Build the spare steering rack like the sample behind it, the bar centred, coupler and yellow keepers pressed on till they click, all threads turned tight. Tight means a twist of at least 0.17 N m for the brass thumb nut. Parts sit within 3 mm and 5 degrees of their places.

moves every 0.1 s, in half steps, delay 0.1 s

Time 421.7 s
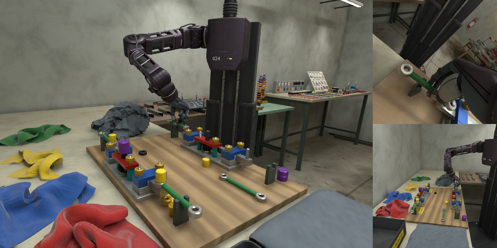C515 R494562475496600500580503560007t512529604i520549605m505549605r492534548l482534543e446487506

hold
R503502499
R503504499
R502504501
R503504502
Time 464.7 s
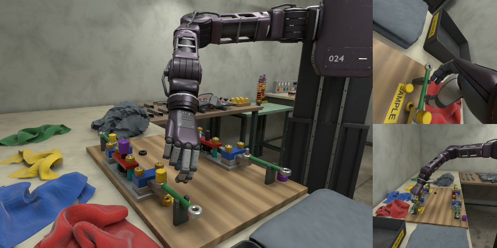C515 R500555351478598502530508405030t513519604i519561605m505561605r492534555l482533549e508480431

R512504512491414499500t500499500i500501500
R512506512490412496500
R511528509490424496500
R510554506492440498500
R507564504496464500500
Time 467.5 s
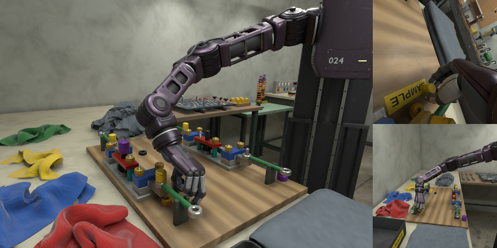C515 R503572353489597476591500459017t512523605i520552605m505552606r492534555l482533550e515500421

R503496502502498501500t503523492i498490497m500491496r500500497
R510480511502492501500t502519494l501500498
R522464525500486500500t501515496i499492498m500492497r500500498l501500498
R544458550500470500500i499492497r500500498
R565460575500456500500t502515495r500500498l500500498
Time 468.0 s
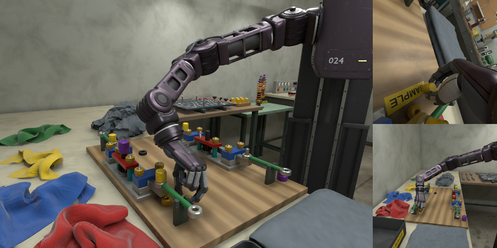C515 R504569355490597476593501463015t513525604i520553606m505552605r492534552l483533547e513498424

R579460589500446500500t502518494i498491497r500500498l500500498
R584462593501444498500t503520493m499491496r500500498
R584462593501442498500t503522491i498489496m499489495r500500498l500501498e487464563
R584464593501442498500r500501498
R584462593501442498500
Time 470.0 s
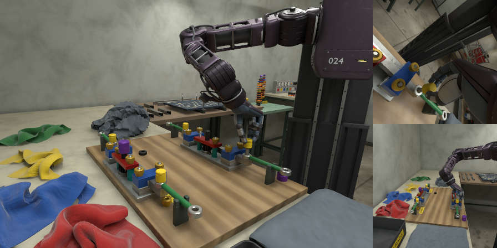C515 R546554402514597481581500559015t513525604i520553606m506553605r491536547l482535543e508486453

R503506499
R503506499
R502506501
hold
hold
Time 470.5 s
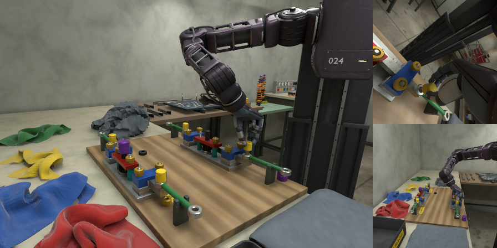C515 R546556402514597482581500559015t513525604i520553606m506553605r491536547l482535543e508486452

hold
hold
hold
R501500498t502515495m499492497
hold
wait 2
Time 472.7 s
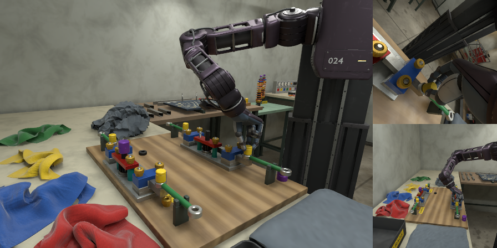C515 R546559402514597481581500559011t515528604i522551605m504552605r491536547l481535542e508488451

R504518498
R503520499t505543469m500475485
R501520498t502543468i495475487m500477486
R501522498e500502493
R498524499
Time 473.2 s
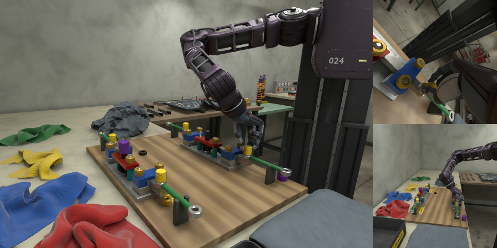C515 R547560402514597481581500559007t524530602i520552605m503547603r491536547l481535542e508488450

Rt496540471i496473486
R497522501
hold
R497522501
Rt492535474i496474487m500484490
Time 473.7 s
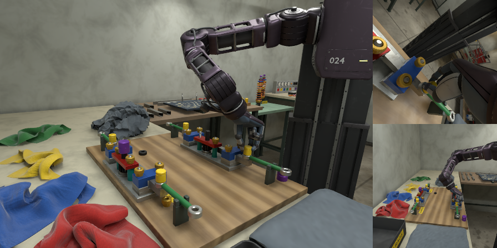C515 R547561402514597481580500560000t530535600i519551605m503545602r491536547l481535542e508488449

hold
R489512498499502502500t494515489i497478489m499489494
hold
R486510496i497479489
R486506496t493511492i497481491m499493497
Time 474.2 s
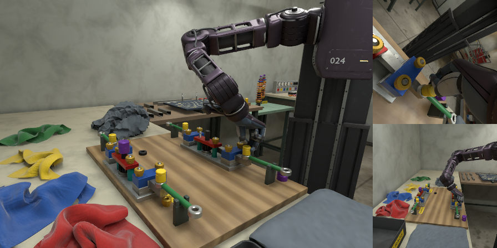C515 R548562402514597481580500560000t527554592i518544603m504535597r491536547l481535542e508489449

R486500496t491506498i498485494m500496500r500500499l500501500
R486498496t490500502i499488496m500500502
R486502496t488495504i499492497m500502502
R488504497t487491506i499494498m500503502
R489502495t487490506i499495498m500503501
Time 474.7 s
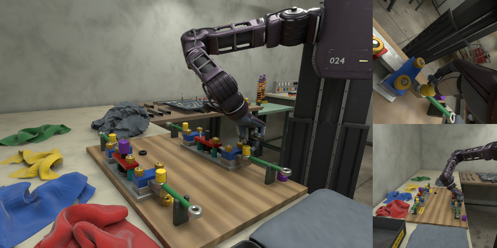C515 R548561402514597481580500559000t528552595i520546605m504538601r491536546l481536542e508488450

R490498496t487488507m501503502
R491496495t487487507i500496499m501503501r500500501
R491496495
R493496496t487487507i500496499m500501500l501499501
R494496494t487487507
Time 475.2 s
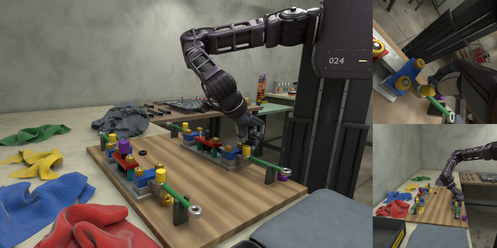C515 R547560402514597481581500559000t527550596i519547606m505543604r491536547l481536542e508488450

R494494494t487487506
Rt487487506r500499501
Ri500496498l500500501
hold
Rm500499499r500500501
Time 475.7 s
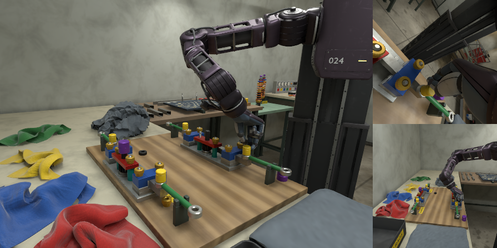C515 R547559402514597481581500559000t526548597i519548606m505545605r492536548l482535543e508488450

Ri500496499
R497496493t490487506
R497488493t490486507i500497499m500499500r500500502l501500501
R497480493t489484507i501499499m500501500r500500503l501498504
R497474493t489483507i501501499m500502500r500499504l500499503
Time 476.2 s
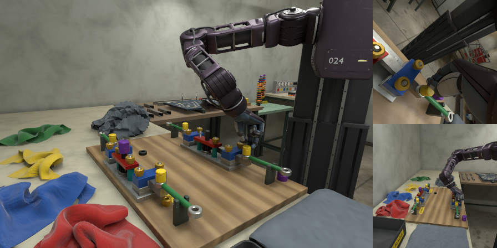C515 R547558402514597481581500559000t526546598i519548606m505546605r492535550l482535545e508487451

R499474494t489483506m500502500
R501484494t489485505l500500501
Rt494496501r500500502l500500501
Rt497500500l500500501
R502500501l500500501
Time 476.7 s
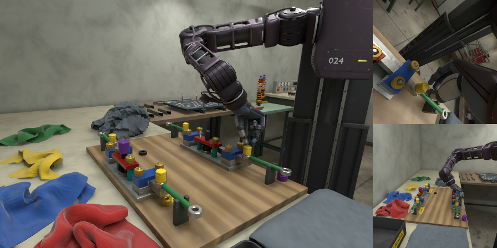C515 R546554401514597481581500559007t513529605i520549605m505549605r492535554l482533548e507486451

Rl501500501
Rr500499501
Rt500494500i500506501m500507500
R502500501502504501500t500487500i500513501m500514500l500500501
R503498499505510503500i500512500
R503498499505512503500
R504498498504512505500
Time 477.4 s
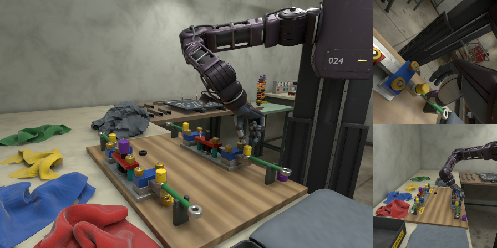C515 R546554402513598482582500557027t512520605i520559606m505560605r492534555l482533550e508486452

R503500499504512505500l500499500
R503500499505512503500
R503500499505512503500
R503498499505512503500
R504498500505512503500
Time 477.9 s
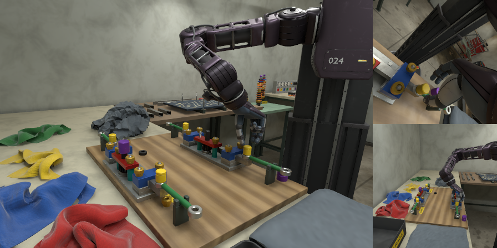C515 R546554402508599485588500548033t512517605i520562605m505562605r492534555l482533550e508485452

R503498499505512503500
R503500499508510502500
R503500499508510502500
R503500499506512501500
R503500499505512503500
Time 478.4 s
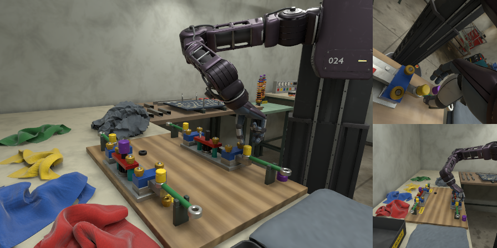C515 R546554402504599490592500539033t512517605i520562605m505562605r492534555l482532550e508485452

R503498499505512503500
R503498499505512503500
R503498499506512501500
R503500499506512501500
R503500499506512501500
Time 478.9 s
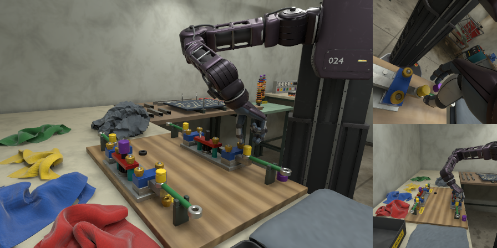C515 R547554402501600494596500529033t512517605i520562605m505562605r492534555l482532550e508485453

R503500499506512501500
R503500499506510501500
R503500499506510501500
hold
hold
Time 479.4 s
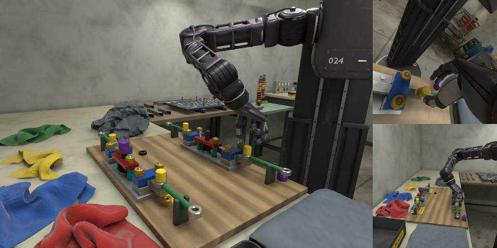C515 R547554402500600500598500520033t512517605i520562605m505562605r492534555l482532550e508485452

hold
R502510501
R500520500
R500526500
R501524498
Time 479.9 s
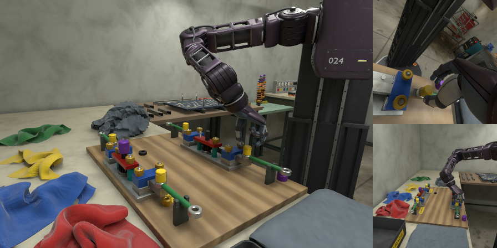C515 R546557402500600500598500519033t512517605i520562605m505562605r492534555l482532550e508486452

R503516499
hold
hold
hold
Rt500506500i500496500m500495500
hold
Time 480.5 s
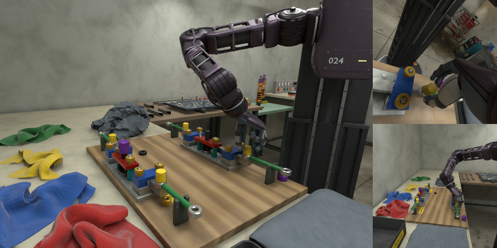C515 R547559402500600500598500519031t512518605i520561605m505562605r492534555l482532550e508487451

Ri500496500m500495500
Rt500505500i500496500m500495500
Rt500499500i500496500m500495500
Rt500499500i500496500m500495500
Ri500496500m500495500
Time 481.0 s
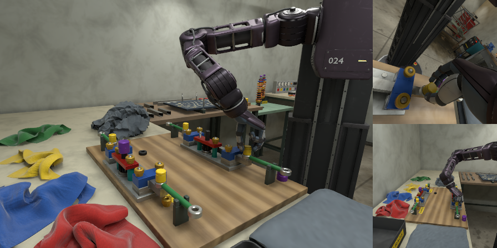C515 R546559402500600500598500519020t512522605i520555605m505554605r492534555l482532550e508487451

Ri500496500m500495500
Ri500495500m500495500
Ri500495500m500500499
Rt500503500i500498500m500499499
Rt501511498i499497499m500495498r500500499
Rt502518495i498494497m499491497r500500497l501500498
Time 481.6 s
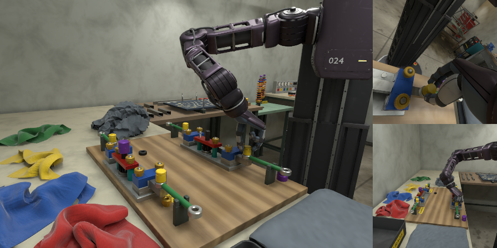C515 R547559402500600500598500519017t512521605i521550606m505551605r492534555l482532550e508487451

Rt502517495i498493497m499491496
Rt502517495i498491497m499490496
R504500498m500490496r500500498l501500498
R505500496r500500498
R506500494r500500498l501500498
Rt501518495r500500498l500500498
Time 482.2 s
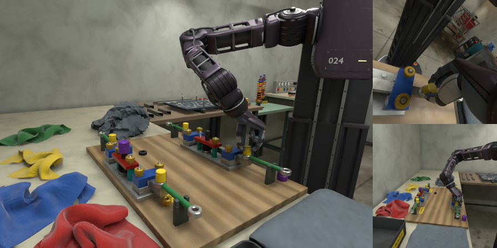C515 R547559402500600500598500519014t513523605i520550605m505549605r492534552l483533547e508488451

Rt501521493i498490496m500490495r500500498
Rt501523492i498489496m499489495r500500498l500500498
Rt502524492r500501498l500501499
Rl500501499
Rt502528489i498487495m500487494
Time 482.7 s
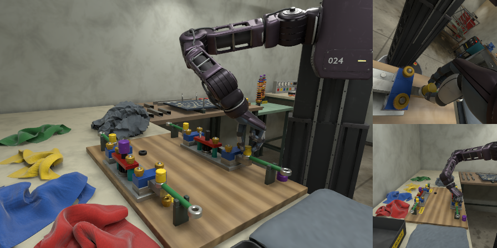C515 R547559402500600500598500519013t513523605i520550605m504548605r492534548l482533544e508488451

Rt504536483i497482492m500484491r499501499l500501499
Rt504537481i496482491m500483490
R502498497t504538481i493482492m499481490
R504498498r500501499l500501500
R505498496499500502500
hold
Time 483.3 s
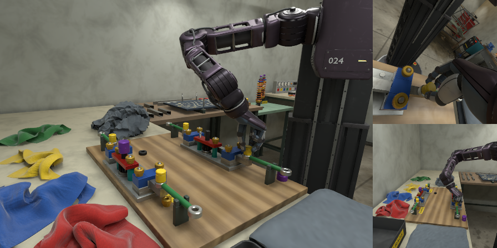C515 R547559401500600500598500519011t513524605i526547605m506548606r491535547l482534543e508488450

R503500495
Rt504538480i490483491m498481489r500501500
hold
hold
Rt503532486i492484493m499485492
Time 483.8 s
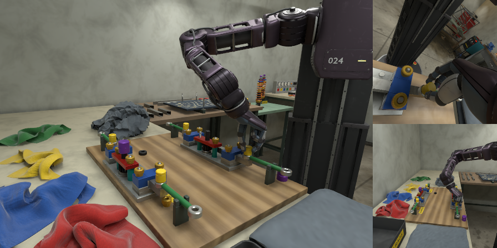C515 R547559401500600500598500519011t513524605i525547605m505548606r492536547l482535543e508488450

R501498498t502525491i493487494m499488494l500500499
R500498500t502520494i494489496m501490495
R501498503t502516495i495490496m503493496
R500498504t502514496i496490496m501493496
Rt500512497i497491497m501494497
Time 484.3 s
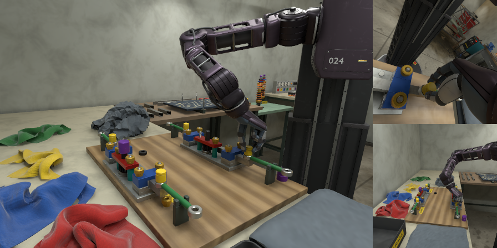C515 R547559401500600500598500519013t513524605i521550606m505548606r492536547l481535542e508488450

R501496503t500511497i498491497m501495497
R502494501t500510497i499492497m500496498
R502492501m500496498l500500501
R502492501t499509498
R502492501i498493498r500499501l501500501
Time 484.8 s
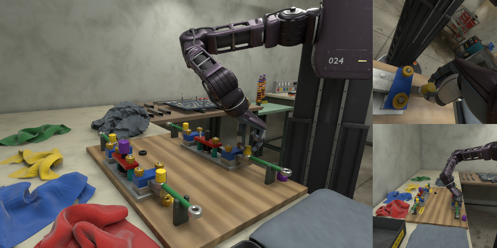C515 R547559401500600500598500519014t513523605i521551606m505548606r492536547l481535542e508487451

R502492501
R502492501t499509498r500499501l501499501
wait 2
Rr500500501l500500501
hold
Rt500504499i499496499m500498499
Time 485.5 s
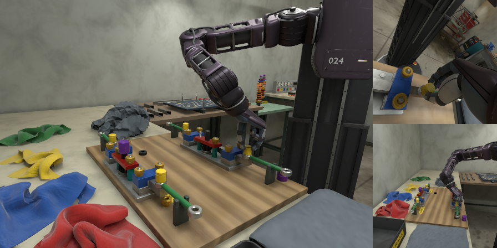C515 R547558401500600500598500519015t513522605i520552606m506549606r492535549l482534545e508487451

Rt501500500i500499500m500499500r500500499l500500499
Rt500498500i500502500m500502500l500500499
Rt500496500i500504500m500504500
Rt500491500i500511499m500514499r500500501l500500501
Rt500493499m500515498r500500503l501498502
Rt500498499i500506499m500509499r500499503l501499504
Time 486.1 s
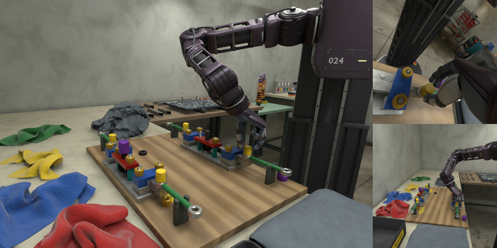C515 R547558402500600500598500519030t513516605i520559606m506558606r492535549l482534544e508487451

hold
Rt500502500m500499500r500500502l500500502
Rr500500502l500500501
R499486497498502499500l500500501
R493466493497508498500r500500502l500500501
R471464478486524496500m500499500l500500501
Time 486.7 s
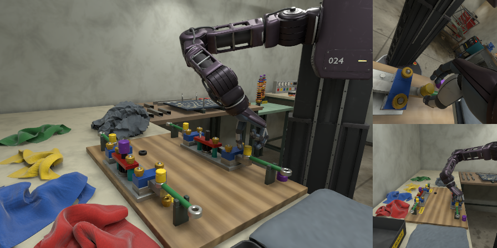C515 R547557401500600499598500519034t513516604i520563605m506563605r492535553l482533548e508487452

R444486457471544494500l500500502
R421512438457562497500r500500501
R410526429451572500500
R407532426449576506500r500499501
R408534425451576515500
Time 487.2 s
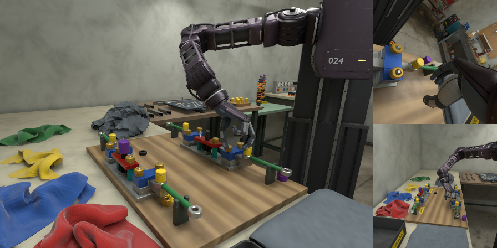C515 R533555389498597474598497480034t513516604i520563605m506562605r492535555l482533550e509483461

R407536422452576520500
R410536421456574527500
R410538424460574532500e501546463
R419536425466570533500
R435540441475560529500
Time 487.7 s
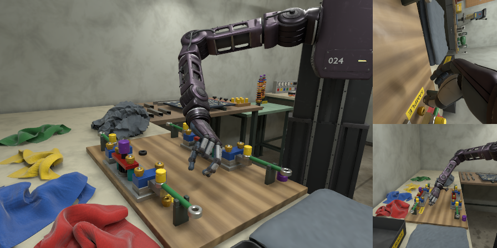C515 R508563370459578452569493428034t513516604i520563605m506562605r492534555l482533550e509489458

R460540459484540523500
R482532480492520514500
hold
R501504498
hold
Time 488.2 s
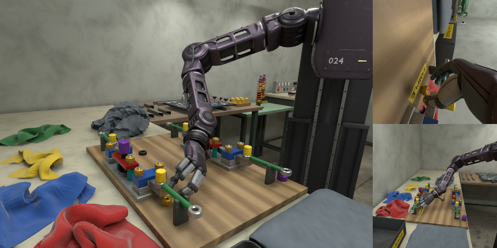C515 R497571361434564460546491411033t513516604i520563605m506562605r492534555l482533550e511499449

hold
R504514498
R502526497498500499500
R495522492
R488510488
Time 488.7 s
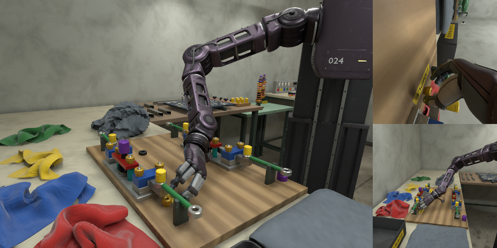C515 R497574361434564460546491411033t513516604i520563605m506562605r492534555l482533550e512501448

R484504488
R484502488
hold
R496500495
hold
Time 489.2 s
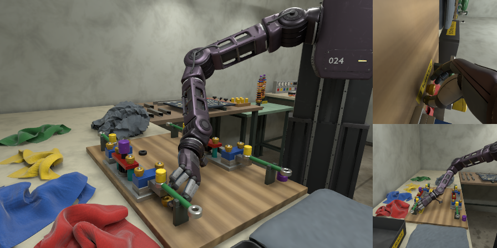C515 R494575359434563459546490412033t513516604i520562605m506562605r492534555l482533550e512503446

hold
hold
Ri500500501
R501498498
hold
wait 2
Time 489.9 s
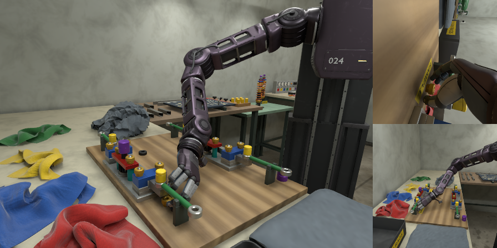C515 R494575358434563459546490412033t513516604i520562606m506562605r492534555l482533550e512503446

Ri501500499
hold
Rt500505500i500493499m500495500
Ri500495500
Rt500505500m500495500
Rt500504500i500496500m500495500
Rt500504500i500495500m500495500
Rt500504500i500495500m500495500
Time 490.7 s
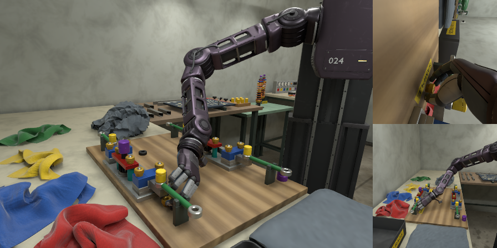C515 R494575358434563459546490412023t513521604i520558605m506556605r492534555l482533550e512503446

Rt500499500i500495500m500499500
Ri500494500
Ri500494500
Ri500493500
Rt500501500i500493499
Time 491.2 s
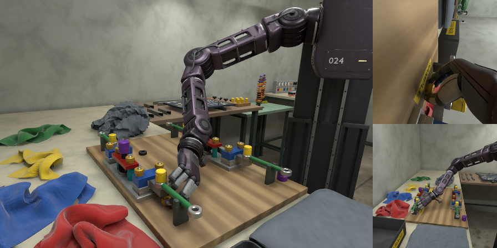C515 R494575358434563459546490412020t513521605i520552606m506554606r492534555l482533550e512503446

Rt500507499i500495498m499497499l501500499
Rt501512497i499494497m499495498r500500498l501500498
Rt501515496i499493497m499494498
R504502505m500495498r500500497l501500498
R511502509i499491497m500494498l500500498
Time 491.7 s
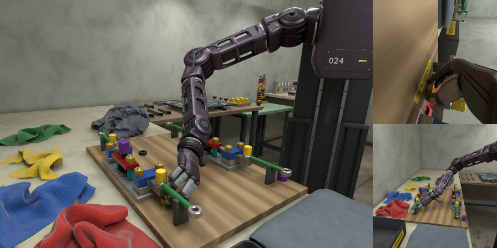C515 R494574358434563459546490412016t513523604i520551606m505552605r492534554l482533549e512503446

R518502513r500500498
R522502514t502512497r500500498l500500498
R524502515
R528502512m500495498r500500498l500501498
R531502514
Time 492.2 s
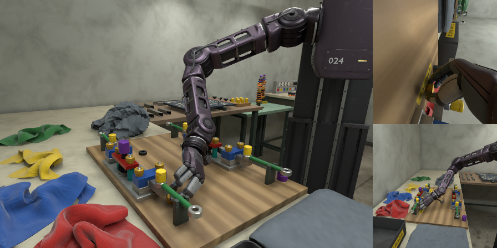C515 R497574361434563459545490411015t512523604i521550606m505552605r492533551l482533546e512502448

R534502514r500500498l500501498
R534502514
R534502514
R526502511r500501499l500501499
R517502506
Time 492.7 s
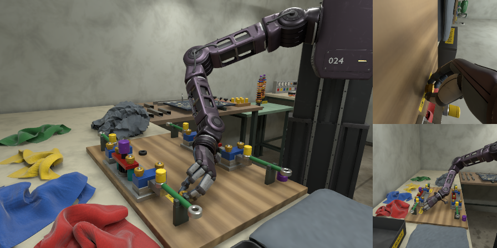C515 R504574364434563459545490411015t512523604i521550606m505552605r492533549l482534544e512502450

hold
hold
Rr499501499
Rt502510498i498494498m500496499
Rt501503499i499498499m500499499r500501500
R503502499t500499500i500501500m500501500r501499501
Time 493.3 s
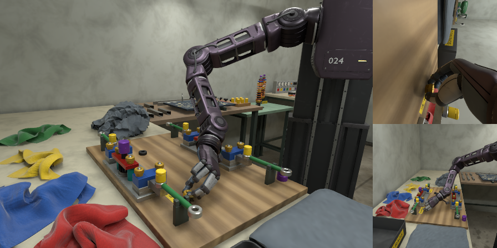C515 R505574365434563459545490411015t512523604i520550606m505552605r491535547l482535543e512502450

Rt500497500i501503500m500503500
Rt500496500i501506500m500505500
Rt500493500i500515500m500509500r500500502l500498502
Ri500516500r499501504l500499502
Rt500499500i500514499r499500504l500499505
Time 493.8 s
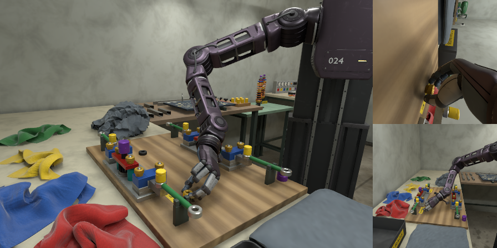C515 R506575365434563459546491412026t512517605i520555605m505557605r492534549l482535543e512502450

Ri500504499l500499504
Ri500497500r500500502l500500503
Ri500495501r500500502
Rl501500501
R503494499r500500502
